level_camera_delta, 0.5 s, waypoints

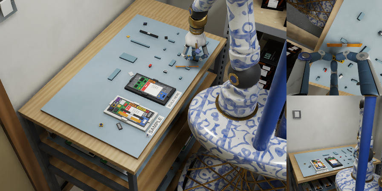R 186 1078 1197, -1 100 0, -86 -1 52, 11, tips 0 -14 132, 11 6 133, -12 6 132. Base. Camera 1120, -2 74 67, 100 3 0

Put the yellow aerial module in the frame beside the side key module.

R392499388500500500498t500501500i498500499m501500499 B500500500
